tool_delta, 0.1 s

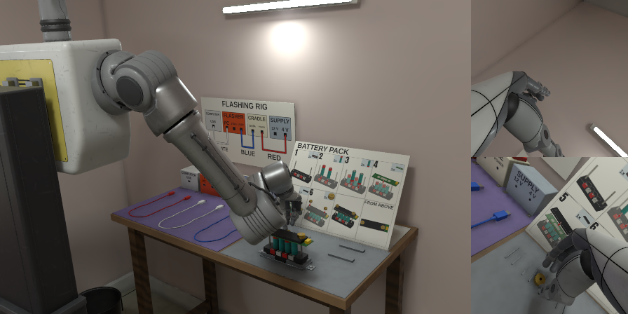R 138 623 1370, 0 100 0, 47 0 88, 29, tips 15 28 134, 26 73 136, 7 73 135, -11 43 71. L -431 54 1621, 92 -17 36, 39 36 -84, 104, tips 9 10 133, 25 -112 135, 7 -113 135, -11 -113 131. Base. Camera 662, -2 27 96, 100 6 0

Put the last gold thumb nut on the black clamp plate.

R501500514500500500501t500500500i500500500m500500500r500500500 L500500500500500500500 B500500500
